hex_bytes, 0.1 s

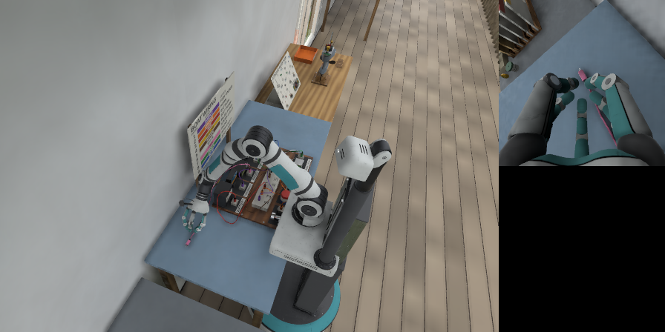R -220 1332 750, -27 69 -67, 25 72 65, 27, tips 0 -22 147, 20 -7 146, 13 17 146, -12 18 146, -21 -6 146. Base. Camera 2196, 3 76 65, 100 -4 0

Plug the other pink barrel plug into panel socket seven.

7FE818812800800800D3B800800800800800800800800800800800800800800800800800800
